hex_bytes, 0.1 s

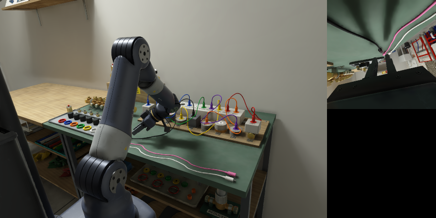R -170 453 892, -79 60 12, -14 1 -99, 24. Base. Camera 1362, -3 37 93, 100 8 0

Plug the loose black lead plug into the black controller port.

7F57F488D800800800D58800800800
